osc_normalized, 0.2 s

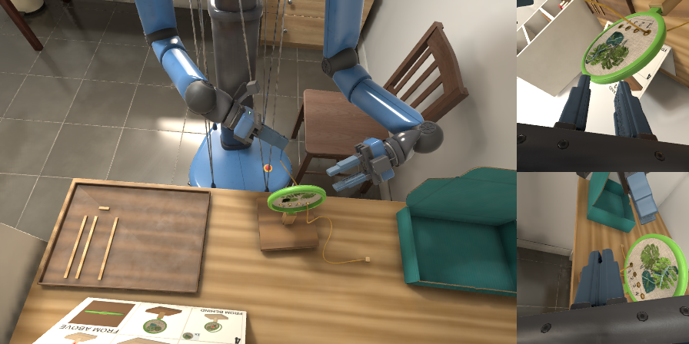R 413 37 254, 44 82 -36, 81 -19 56, 2. L 537 139 262, 18 -93 -31, 73 34 -59, 30. Base. Camera 786 -133 857, -44 14 -89, 19 98 6

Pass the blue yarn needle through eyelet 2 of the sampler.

[-0.141, -0.114, 0.179, 0.346, 0.413, -0.147, 1.00, -0.222, -0.140, -0.053, -0.151, -0.408, 0.012, 0.36, 0.000, 0.000, 0.000]
